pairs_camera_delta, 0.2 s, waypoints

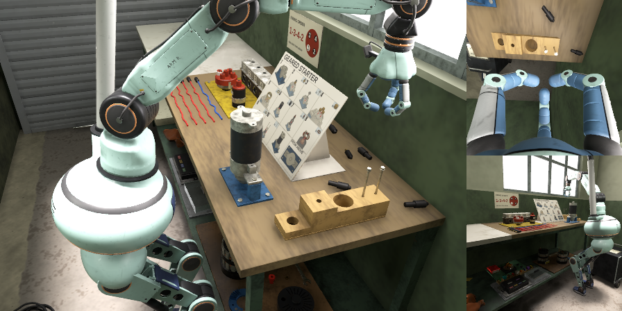R 349 -104 908, 0 84 55, 99 8 -12, 18, tips 0 -17 133, 15 8 133, -14 8 133. Base. Camera 1509, 0 -84 -55

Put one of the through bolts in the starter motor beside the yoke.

position x=+0 y=+0 z=+0 rotation rx=+0.1 ry=+0.1 rz=+0.0 grip=+1 thumb thumb_x=+0 thumb_y=+0 thumb_z=+0 index index_x=+0 index_y=+0 index_z=+0 middle middle_x=+0 middle_y=+0 middle_z=+0 | base forward=+0 left=+0 turn_left=+0.0
